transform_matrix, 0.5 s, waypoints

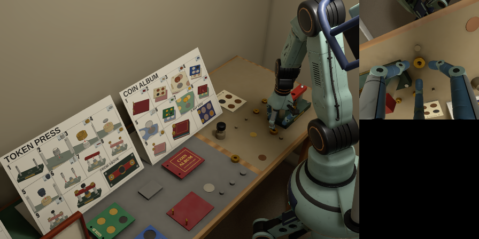R 94 -267 59, 0 0 -100, 100 5 0, 46, tips 0 -31 146, 27 16 146, -27 16 146. Base. Camera 343 1015 1132, 8 -76 -65, -99 -10 0
matrix: -0.051 0.999 0.003 0.094 0.999 0.051 -0.001 -0.267 -0.001 0.003 -1.000 0.059; gripper: 0.046; thumb: 0.000 -0.031 0.146; index: 0.027 0.016 0.146; middle: -0.027 0.016 0.146
base: 0.000 0.000 0.000

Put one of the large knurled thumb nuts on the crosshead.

matrix: -0.049 0.999 0.005 0.095 0.999 0.049 -0.004 -0.268 -0.004 0.005 -1.000 0.015; gripper: 0.047; thumb: 0.000 -0.032 0.146; middle: -0.027 0.016 0.147
